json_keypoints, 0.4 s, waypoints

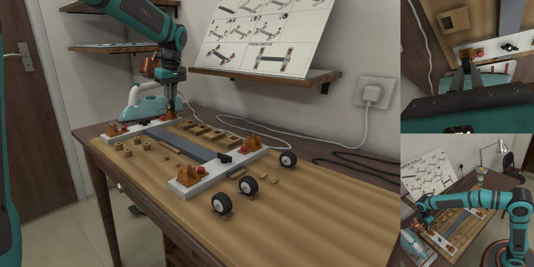R 507 530 869, -6 17 -98, -92 -38 -1, 17. Camera 315 -322 1084, 32 87 -38, 94 -35 -2
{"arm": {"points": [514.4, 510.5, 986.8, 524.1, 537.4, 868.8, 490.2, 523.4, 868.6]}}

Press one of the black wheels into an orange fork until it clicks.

{"arm": {"points": [514.2, 510.8, 974.6, 516.4, 534.7, 856.6, 497.8, 527.0, 856.4]}}
